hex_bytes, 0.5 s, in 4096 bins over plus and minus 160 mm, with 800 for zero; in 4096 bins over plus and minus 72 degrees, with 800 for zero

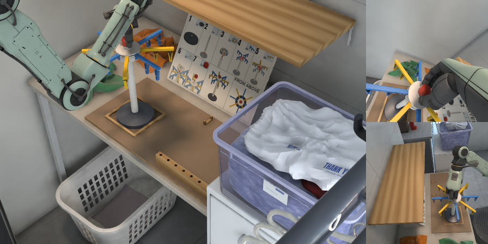R -221 1080 1583, 0 100 0, -37 0 93, 30, tips 20 29 149, 31 78 151, 8 79 150, -13 48 80. Camera 1437, -2 68 73, 100 3 0

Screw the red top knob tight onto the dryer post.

7FF8087FE8067FBA4EE5D8199117B87F27917D97F67AA7D68008067B6
